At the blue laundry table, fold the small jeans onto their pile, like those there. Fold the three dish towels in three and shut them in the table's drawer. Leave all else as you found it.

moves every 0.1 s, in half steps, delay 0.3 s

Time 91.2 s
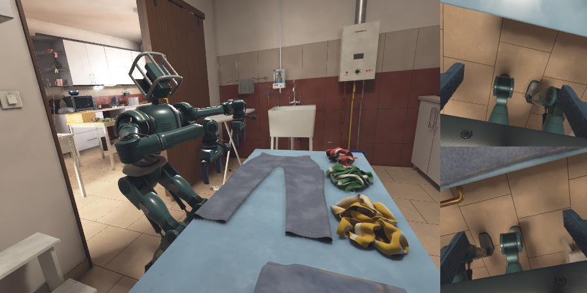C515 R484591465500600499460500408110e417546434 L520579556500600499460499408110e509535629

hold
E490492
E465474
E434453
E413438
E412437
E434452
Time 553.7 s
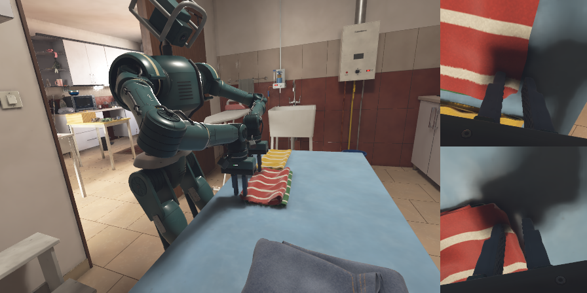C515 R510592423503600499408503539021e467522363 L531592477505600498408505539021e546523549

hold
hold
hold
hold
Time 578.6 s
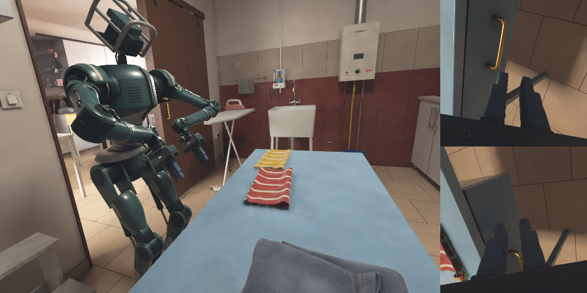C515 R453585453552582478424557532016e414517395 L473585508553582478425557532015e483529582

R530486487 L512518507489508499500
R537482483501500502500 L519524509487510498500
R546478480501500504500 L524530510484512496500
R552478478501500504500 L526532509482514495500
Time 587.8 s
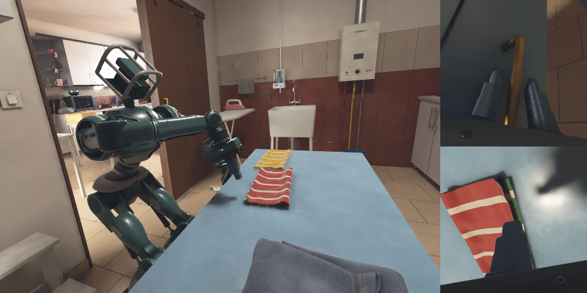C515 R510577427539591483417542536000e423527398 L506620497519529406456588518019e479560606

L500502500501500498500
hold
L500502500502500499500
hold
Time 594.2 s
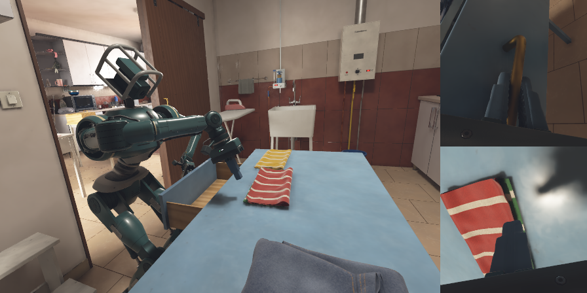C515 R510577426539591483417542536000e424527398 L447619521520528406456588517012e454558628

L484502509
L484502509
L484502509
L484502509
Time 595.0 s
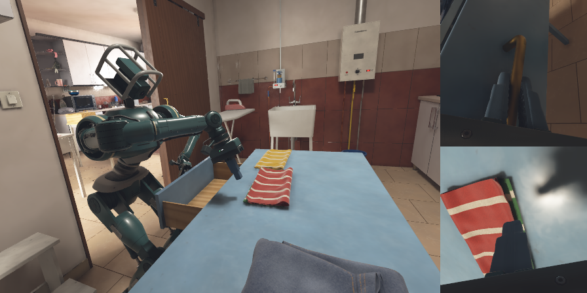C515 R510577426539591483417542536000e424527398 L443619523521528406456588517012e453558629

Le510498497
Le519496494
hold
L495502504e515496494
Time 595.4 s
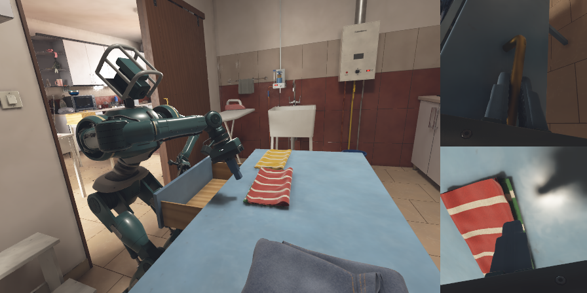C515 R510577427539591483417542536000e423527398 L441619523521528406456588517012e453558629

hold
L495502504e514498492
Le520496490
L495502504
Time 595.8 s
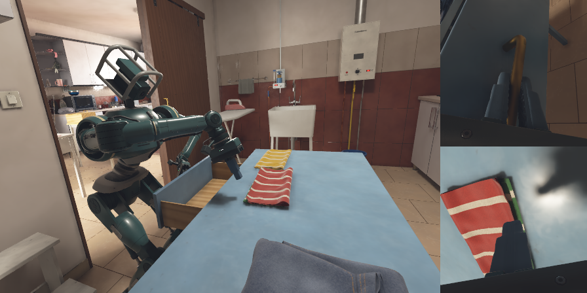C515 R510577426539591483417542536000e423527398 L441619523521528406456588517012e456558627

L491502505e509498495
L486502508
L484502509
L484502509
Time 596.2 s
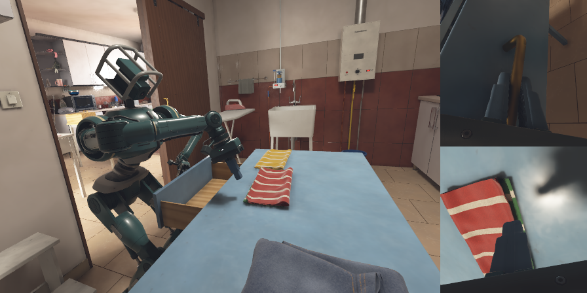C515 R510577426539591483417542536000e423527398 L441619523521528406456588516012e459558625

L483500507
L483500507
L487500506
L491500505
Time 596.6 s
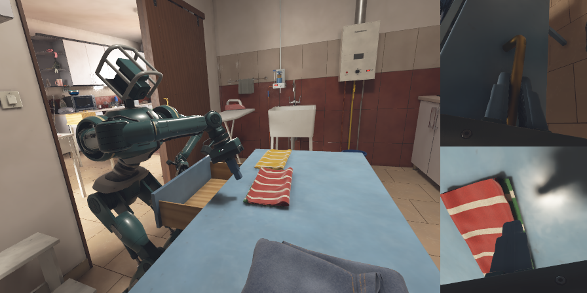C515 R510577426539591483417542536000e423527398 L438619524521528406456588516012e459558625

hold
hold
L500500500500500500500
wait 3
L500500500500500500518
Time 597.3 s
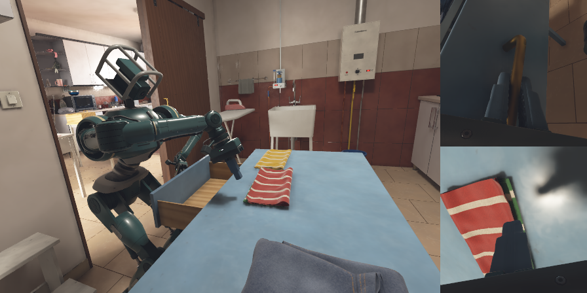C515 R510577427539591483417542536000e423527398 L437619525521528406456588516012e459558625

hold
hold
hold
hold
hold
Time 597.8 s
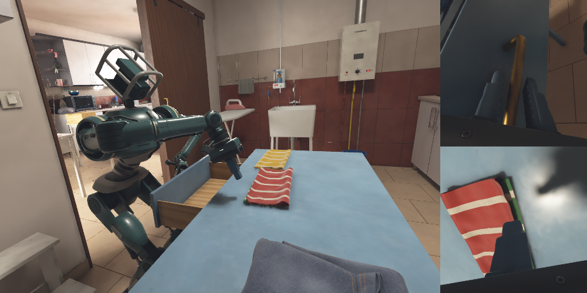C515 R510577427539591483417542536000e423527398 L437619525521528406456588516030e459558625

L493498511
L486496523502502501500
L484492536e467464529
L486486544500500500500e455458532
L496482549497500497500
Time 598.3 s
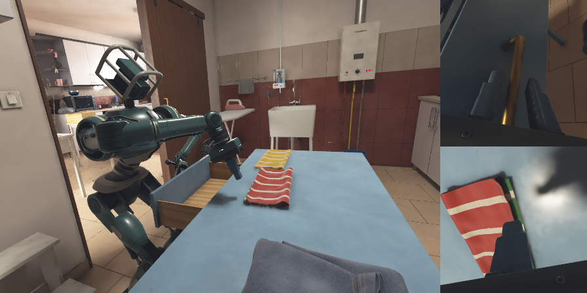C515 R510577427539591483417542536000e423527398 L436619527521529406456588517030e458556627

L509476552496502493500
Re501500502 L519470551495504489500e460432520
L524464551492504486500e467432514
L524460551491506484500
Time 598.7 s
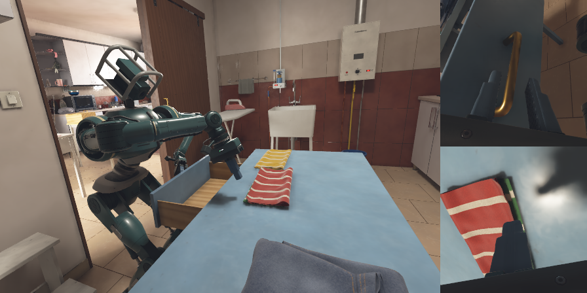C515 R510577427539591483417542536000e423527398 L435615537520527406458589517030e448545633

L525458549493506483500
L522456546493504483500
L523456543491502484500
L525454541492502486500
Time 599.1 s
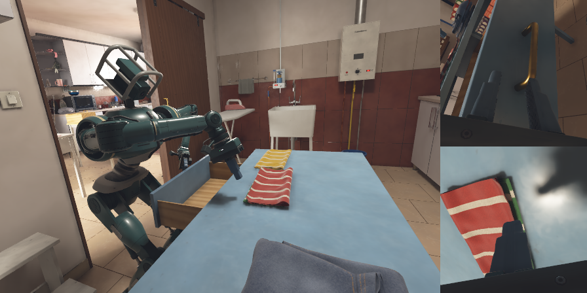C515 R510577427539591483417542536000e424527398 L440606548519520404470594514030e440530636

L526452538494500487500
L529452535494500487500
L531450535494500485500
L532448532494498485500e469462493
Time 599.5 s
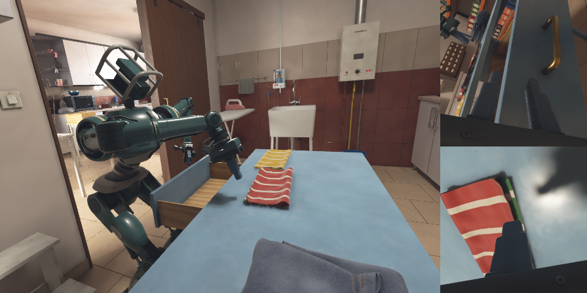C515 R510577427539591483417542536000e424527398 L445596558519513403480598510030e435519635

L533448528494498487500e468466491
L532452524495498489500e474470491
L527456519495500491500e478476490
L520466513495500491500
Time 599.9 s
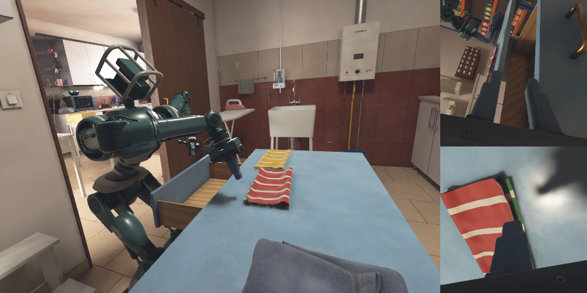C515 R510577427539591483417542536000e424527398 L452585564520507402490599506030e428510633

L515478508
L507488504
L502496501
hold
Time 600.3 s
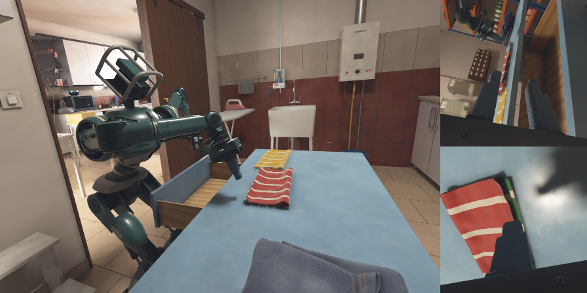C515 R510577427539591483417542536000e423527398 L457578567520504402496600503030e425505631

L500500500499500498500
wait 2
R500500500500500500540 L513500494500496500540
R500500500501500502540 L530500489498492499540
R502500499501500502540 L548500479497488497540
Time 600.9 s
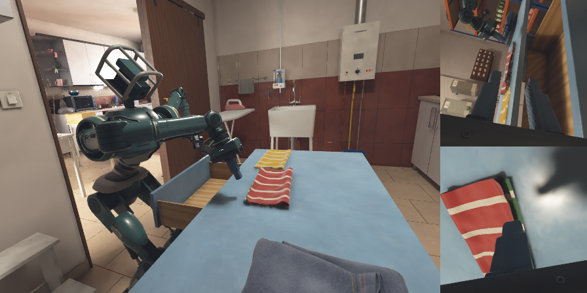C515 R510577427539591483417542536000e423527398 L457577567520503402497600503030e425505631

R502502499501500502540 L562500471499484496540
R501502498502500501540 L574500461499482496540e506536515
R501502498502500501540 L580500453496478495533e510546518
R502500499501500502540 L579498450496476495500e515550516
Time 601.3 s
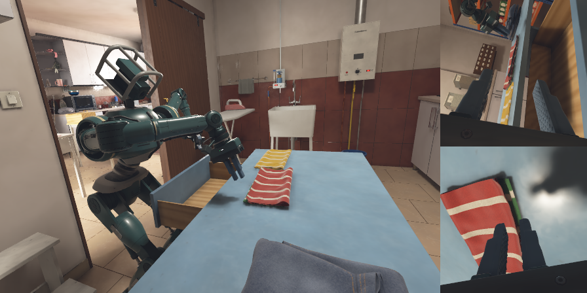C515 R510577426538591483416541536025e424527399 L465577564527501404498600501058e426509633

R502502499501500504540 L575500449496476495500
R503502497501500504539 L572500447496478495500
L569500444498478494500
R503502497501500502500 L565498443498476494500
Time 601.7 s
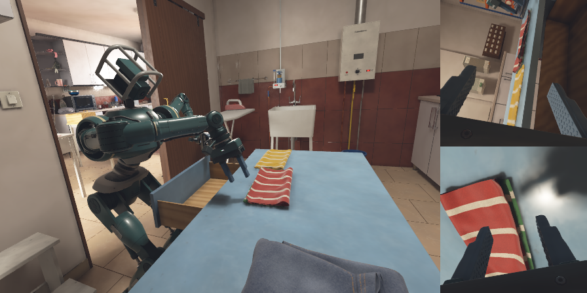C515 R510577426537592484416540536061e424528399 L481577554542498409502600498094e430520636

R503502497501500504500 L562498442499476496500
R504502499501500504500 L558502441502476501500
R503502497501500504500 L552502437504476507500
R503502497502500506500 L545502428505478511500
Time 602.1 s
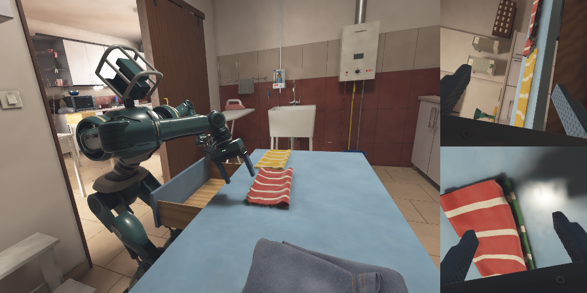C515 R511577425535593485415538537095e425528400 L496577542556493418507600496095e440533636

R505504496504500505500 L539504422508478514500
R505504496504500505500 L534504417508478514500
R505504494502500506500 L531502414508478514500
R505502496502500506500 L531502416508476514500e601550410
